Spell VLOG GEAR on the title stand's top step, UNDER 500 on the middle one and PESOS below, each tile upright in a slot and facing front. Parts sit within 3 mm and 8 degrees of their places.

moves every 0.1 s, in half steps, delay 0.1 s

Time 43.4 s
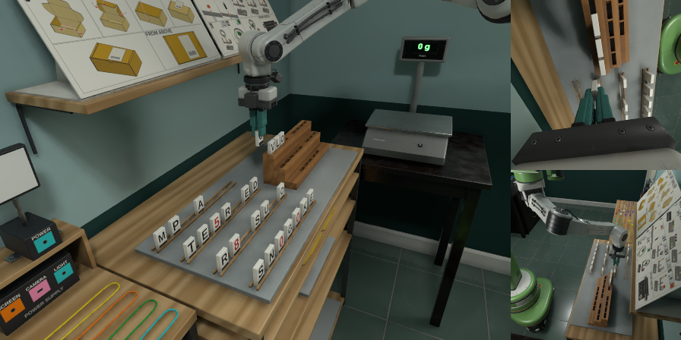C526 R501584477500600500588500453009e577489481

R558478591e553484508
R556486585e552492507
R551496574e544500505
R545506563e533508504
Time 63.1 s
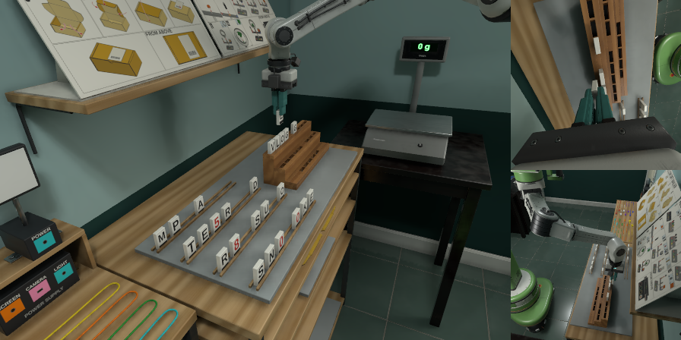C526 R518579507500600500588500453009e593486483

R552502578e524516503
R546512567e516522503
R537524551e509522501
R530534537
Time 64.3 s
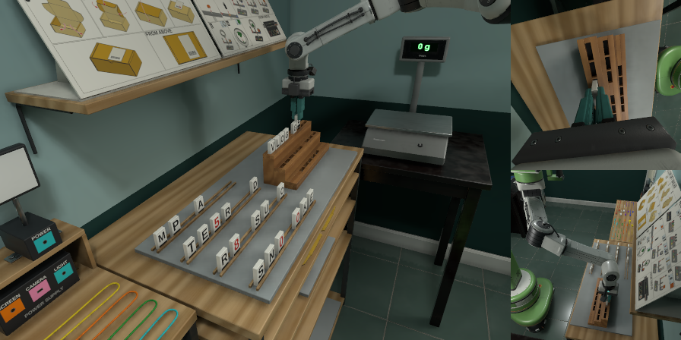C526 R533592527500600500588500453009e599497484

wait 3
R500502500
R500506500
R501510497
R501510497
R500510500
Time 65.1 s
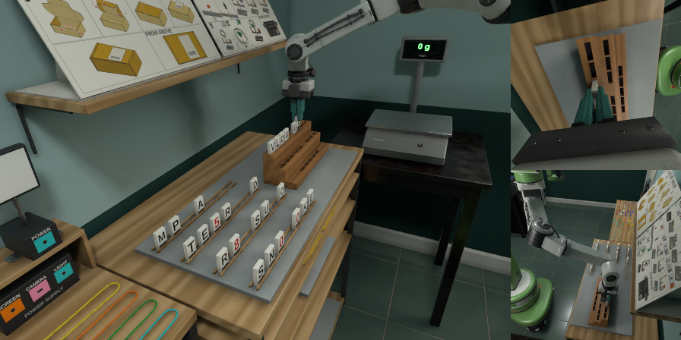C526 R533593527500600500588500453009e599498484

R500510500
R500512500
R502510499
R500506500
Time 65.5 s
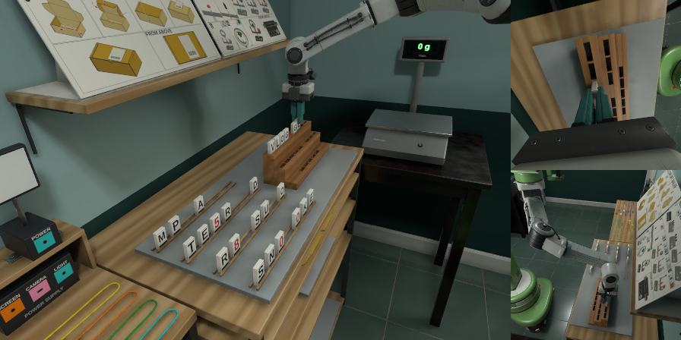C526 R533596527500600500588500453009e598500484

hold
hold
R500502500500500500510
R500502500500500500504
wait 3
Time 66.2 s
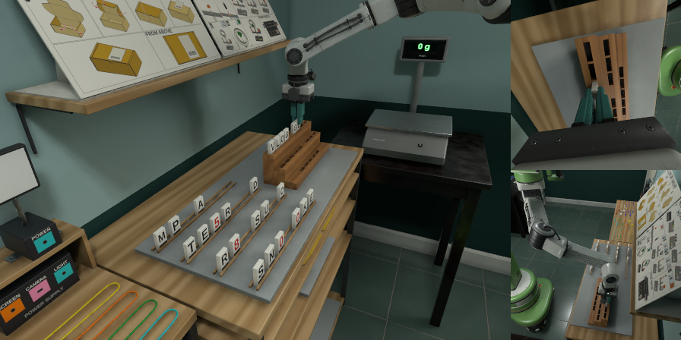C526 R533596527500600500588500453012e598500484

hold
hold
hold
hold
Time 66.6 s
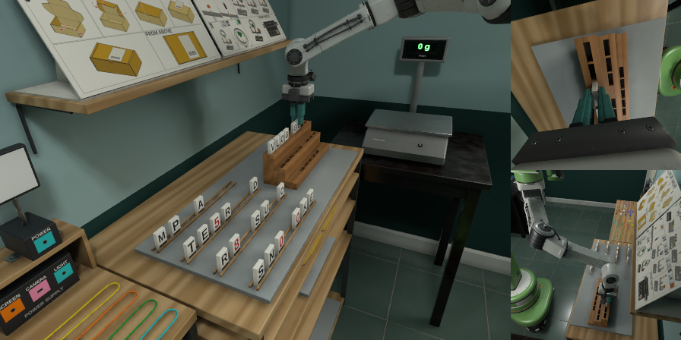C526 R533597527500600500588500453013e598501484

R500472500e503476501
R499448496e506458500
R488444476
R476456451
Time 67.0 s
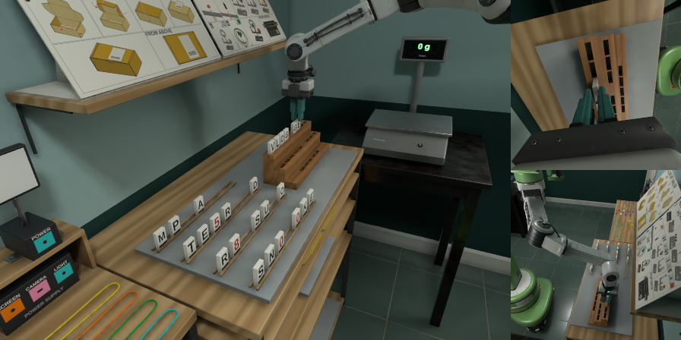C526 R533591527500600500588500453013e599496484

R464468427
R456474413500500500508e487466498
R450486402e476470497
R447494397e470480497
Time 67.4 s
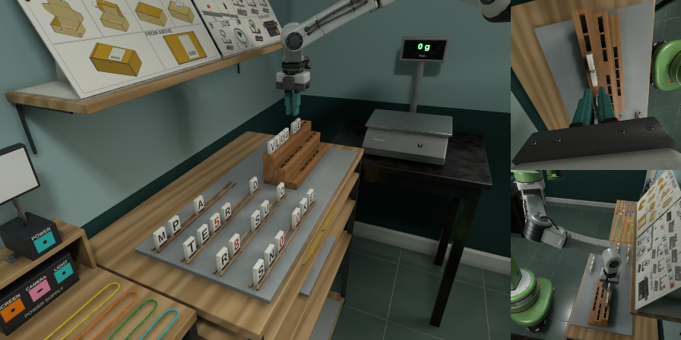C526 R526584513500600501588500453013e599489484

R449504397e461494497
R447510397e457500497
R447520399e453512496
R448526403e446516494
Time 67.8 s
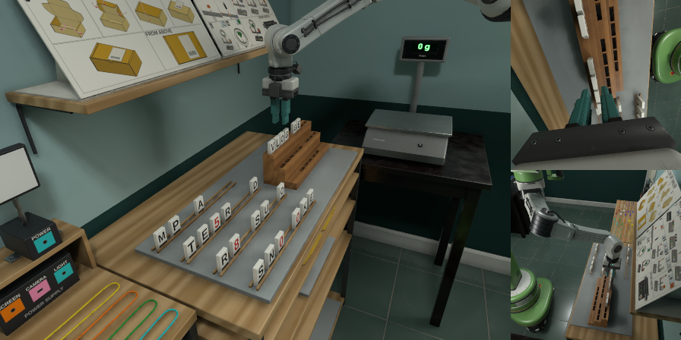C526 R515584492500600501588500453021e591486483

R448538407e439528492
R447546412e431538488
R446558416e433548486
R446564423
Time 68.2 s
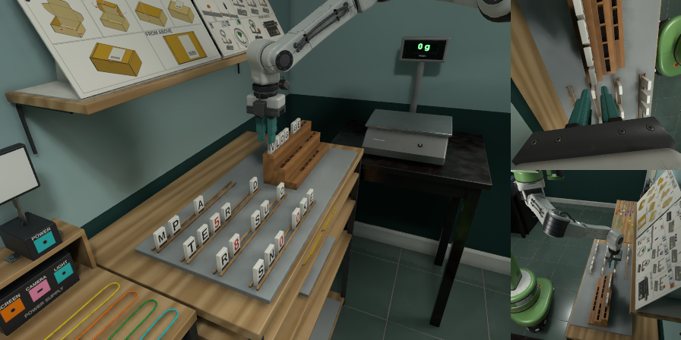C526 R504592472500600500588500453021e578491482

R442566428
R438566431e425558467
R427556435e415550458
R416544440e413546450
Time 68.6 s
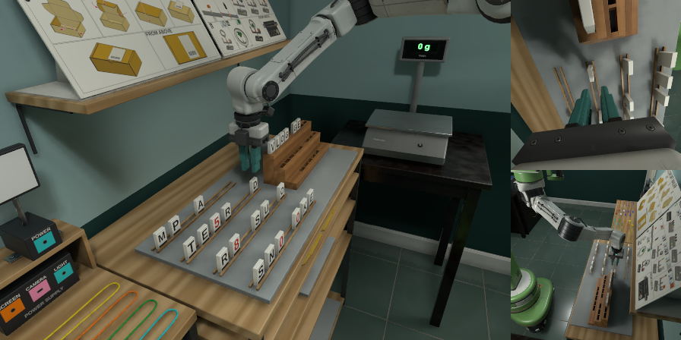C526 R491606456500600500588500453021e563504476

R405528446e417538444
R400508454e413528437
R403498464e423520436
R414498473e430518438
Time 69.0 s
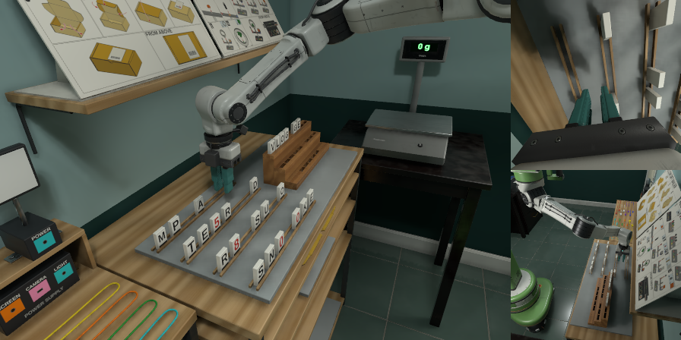C526 R472612445500600500588500453021e545512464

R438498484
R463498491
R485498498
hold
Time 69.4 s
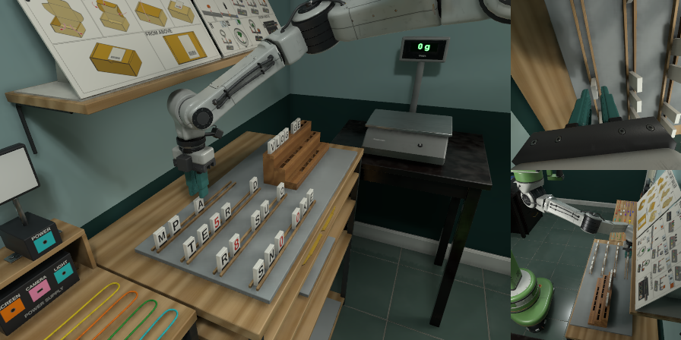C526 R458612441500600500588500453021e534515454

hold
hold
hold
R500516500
R500530500
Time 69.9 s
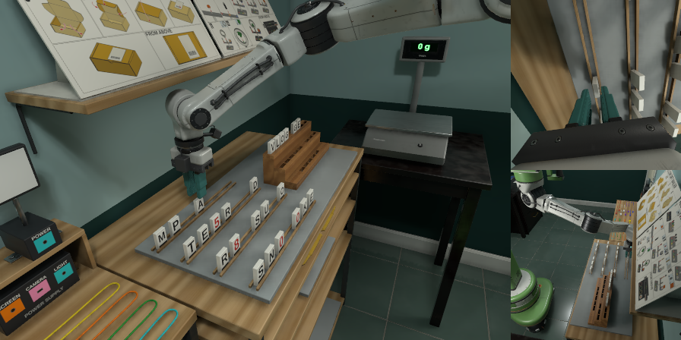C526 R458612441500600500588500453021e534515454

R502532499
R500520500
R500512500
hold
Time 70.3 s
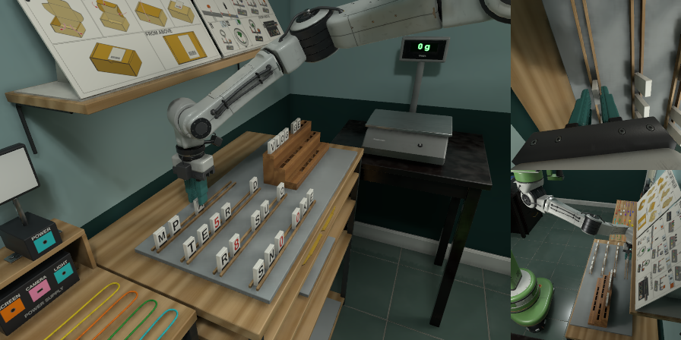C526 R458618441500600500588500453021e533519452

hold
R500498500500500500479
hold
hold
hold
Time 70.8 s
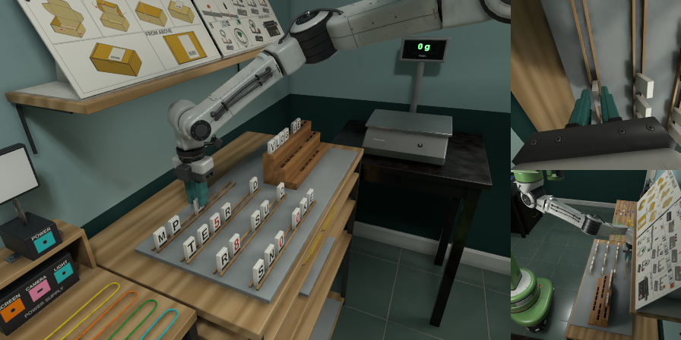C526 R458618441500600500588500453019e533520452

hold
hold
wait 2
R502480499
R504462501501500502500
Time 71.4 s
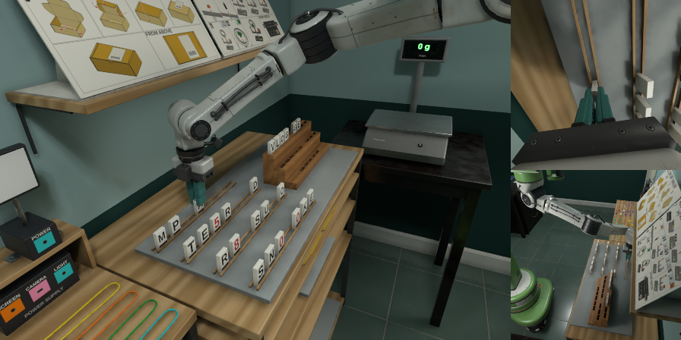C526 R458618441500600500588500453009e533520452

R517468507505500509500e526466536
R534486514509500516500e543470549
R553500521507500517500e558480557
R565502528504500513500
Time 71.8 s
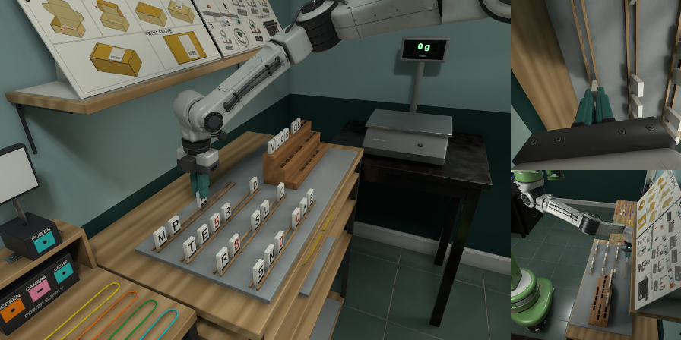C526 R461613442494600504588507453009e538514459

R572494536502500508500
R573480546
R571466559e571460547
R567454567e568448542
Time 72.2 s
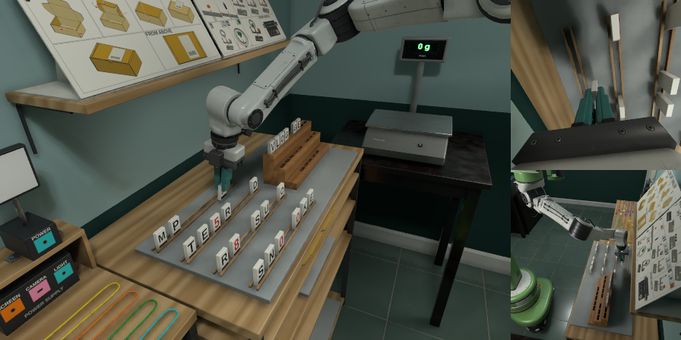C526 R475611450487599507587514453009e553510471

R563444574
R560444578
R556444583
R552446586e565446519
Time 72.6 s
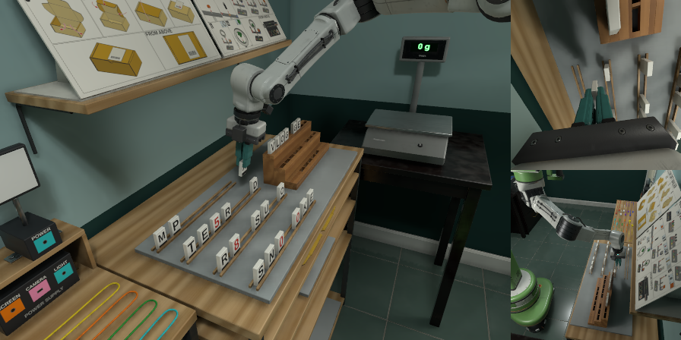C526 R489601465487599507587514453009e569499479

R553448588e561448514
R555452588e564454511
R555456589e559464509
R556458591e561470506
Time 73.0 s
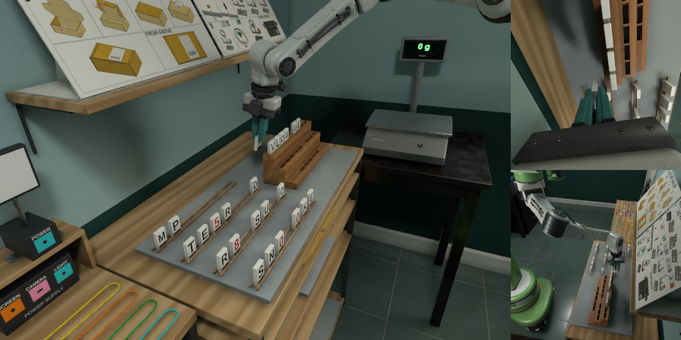C526 R501590483487599506587514454009e583489482

R559462593e554476504
R561468592e553482502
R559472595e549490501
R561478594e540498502
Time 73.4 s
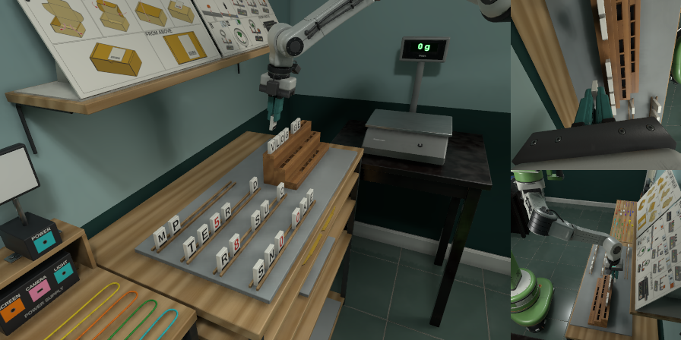C526 R513582503487599506587514454009e595484483

R563486593498500494500e527502500
R564492591497500490500e511514503
R559500582494500489500e497518503
R556510572494500487500
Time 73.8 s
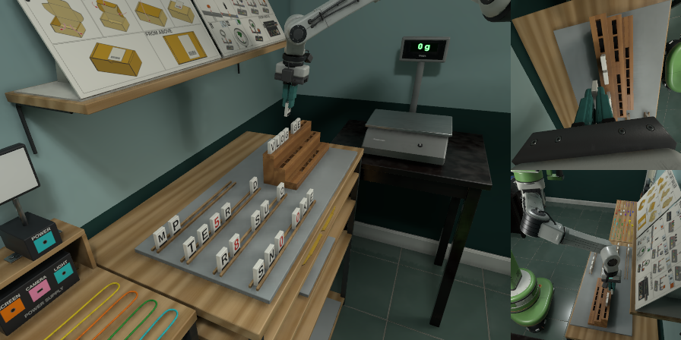C526 R526579522491599505588510453009e601485483

R546522559496500487500
R536534541496500489500
R523542520
R512548505
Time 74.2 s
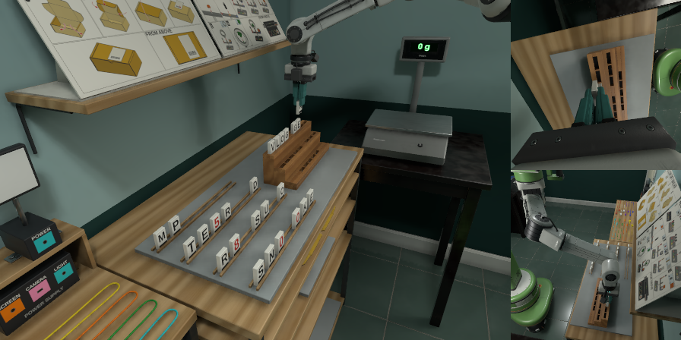C526 R536583535499600500588501453009e598491484

R503540495
R498526492500500500500
R496512495
hold
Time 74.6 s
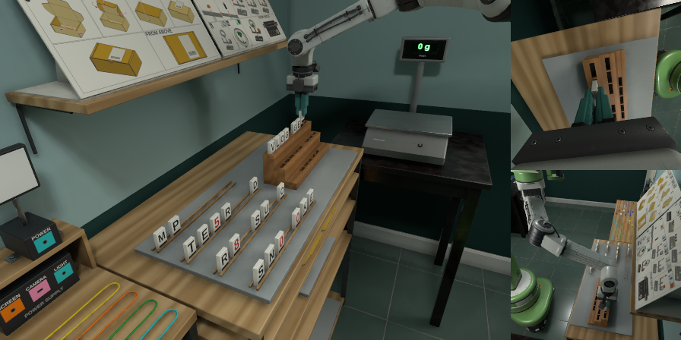C526 R537591535500600500588500453009e597497484

R500498500
hold
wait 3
R500502500e494494502
R500506500
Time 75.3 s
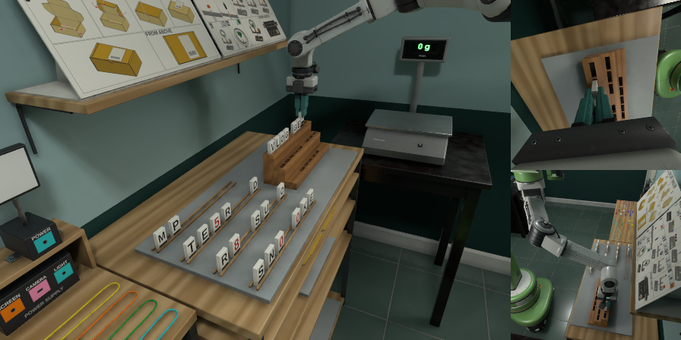C526 R537592535500600500588500453009e597497484

R502510499
R502512499
R500510500
R500510500
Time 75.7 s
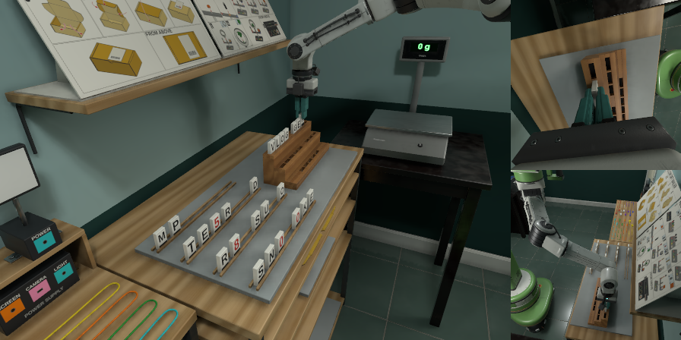C526 R537594535500600500588500453009e596498484

R500512500
R500510500
R500506500
hold
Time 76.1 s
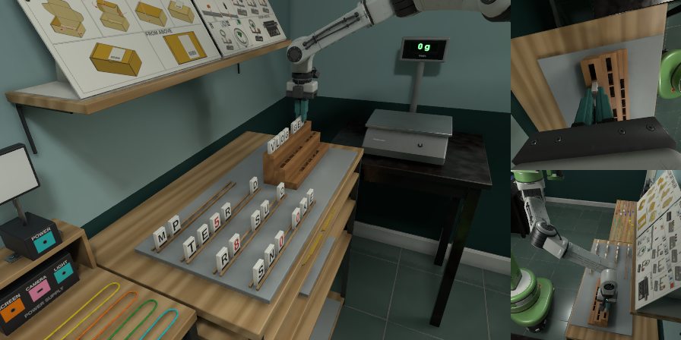C526 R537596535500600500588500453009e596500484

hold
R500500500500500500510
R500500500500500500504
hold
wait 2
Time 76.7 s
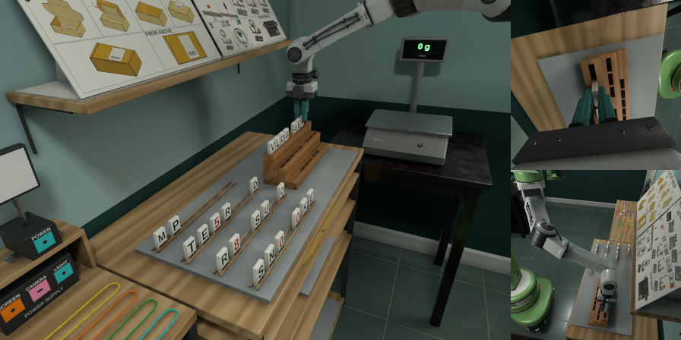C526 R537596535500600500588500453014e596500484

hold
hold
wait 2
R500474500
R499450496
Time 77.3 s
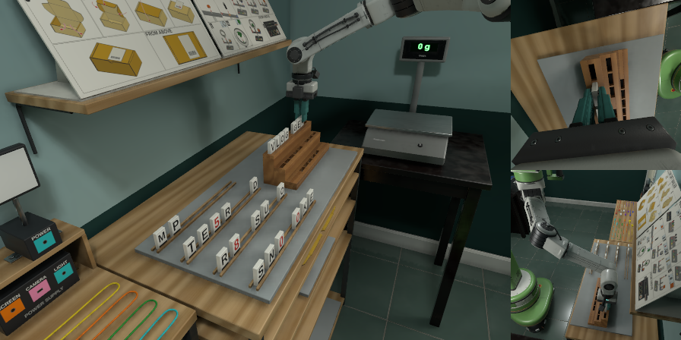C526 R537596535500600500588500453013e596500484

R488444476
R475458453e504454499
R460470433e495456497
R453478418500500500508e491460497
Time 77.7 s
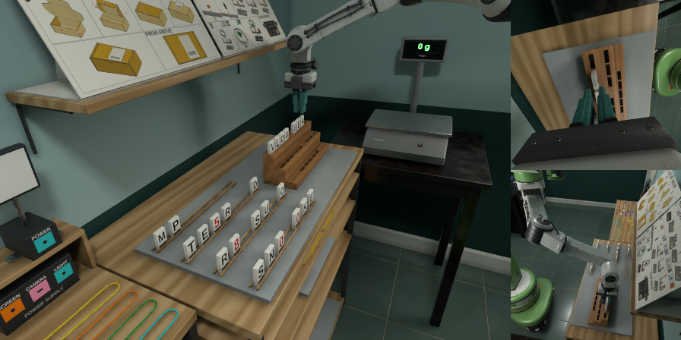C526 R534587530500600500588500453013e598492484

R447488406e482470497
R444494402e474480498
R442502401e465486496
R442506401e461492496
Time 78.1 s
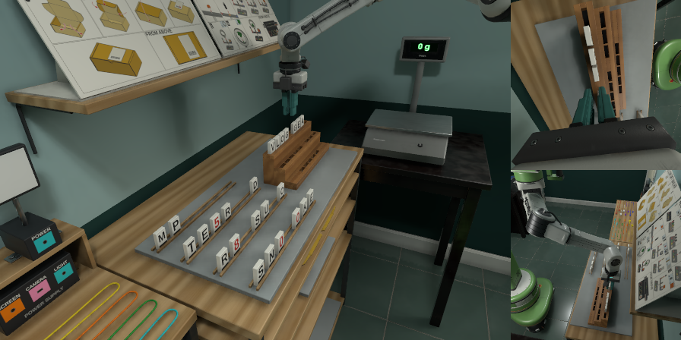C526 R524584511500600501588500453013e595485483

R443512399e456498495
R443516400e452506494
R444518402e445508492
R444524402e438518490
